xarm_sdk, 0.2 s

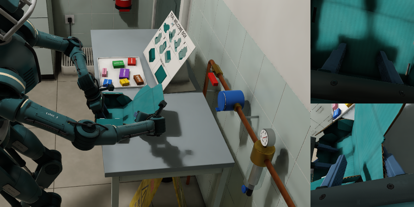R 579 -41 879, -11 86 -50, 93 -9 -36, 62. L 423 69 798, 40 -4 -92, -10 -99 0, 59. Base. Camera 331 -1325 1948, 18 78 -60, 98 -17 7
right.set_servo_cartesian([578.7, -40.6, 878.6, -144.5, -52.1, 55.1])
right.set_gripper_position(479)
left.set_servo_cartesian([423.3, 68.9, 797.7, 179.9, -23.8, -5.9])
left.set_gripper_position(458)
base.move(0.0, 0.0, 0.0)

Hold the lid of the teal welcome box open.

right.set_servo_cartesian([561.8, -39.8, 886.2, -149.3, -53.8, 59.0])
right.set_gripper_position(456)
left.set_servo_cartesian([424.3, 69.0, 791.8, 179.7, -23.7, -5.8])
base.move(0.0, -0.1, 0.0)
